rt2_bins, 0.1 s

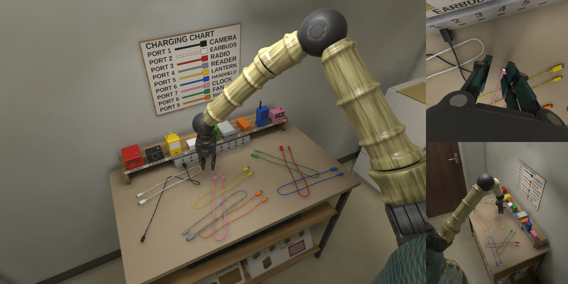R 688 -542 72, 1 -9 -100, -100 -10 0, 30. Base. Camera 477 211 852, 18 -74 -64, -98 -19 -5

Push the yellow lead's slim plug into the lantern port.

0 105 127 128 129 127 99 187 128 128 128
